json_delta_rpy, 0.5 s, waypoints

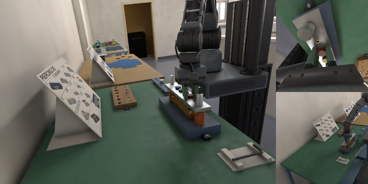R 316 308 119, 0 -1 -100, 99 -17 0, 23. Base. Camera 592 870 371, -14 -93 -34, -98 19 -11

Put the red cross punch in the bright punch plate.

{"arm": {"position": {"x": 0.0, "y": 0.1, "z": -1.1}, "grip": 0.40}, "base": {"forward": -0.1, "left": 0.0, "turn_left": 0.0}}
